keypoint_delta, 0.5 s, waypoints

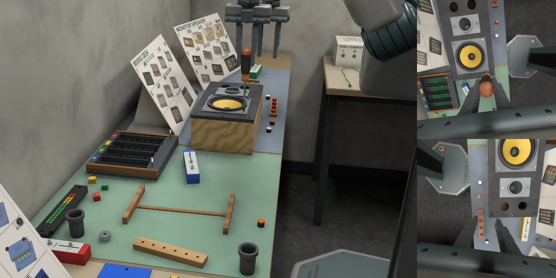R 215 421 1632, 0 100 0, -94 0 35, 46. L 116 375 1362, 0 100 0, 99 0 -16, 29. Base. Camera 1451, 0 42 91, 100 -1 0

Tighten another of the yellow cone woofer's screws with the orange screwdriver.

R501500500 L501502502466499492535500506 B500500500
